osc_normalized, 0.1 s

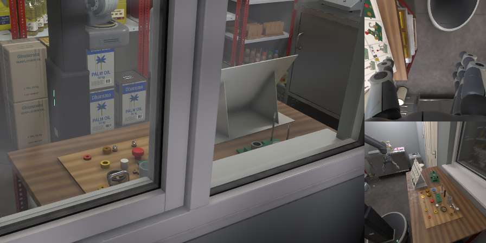R 378 -307 1066, 0 0 -100, 0 100 0, 152, tips 0 -92 176, 30 90 178, 0 90 178, -30 90 178. Base. Camera -754 -1983 1641, 49 76 -43, 86 -51 6

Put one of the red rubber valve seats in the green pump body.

[0.000, 0.000, 0.000, 0.000, 0.000, 0.000, -1.00, 0.000, 0.000, 0.000, 0.000, 0.000, 0.000, 0.000, 0.000, 0.000, 0.000, 0.000, 0.000, 0.040, -0.001, -0.073]
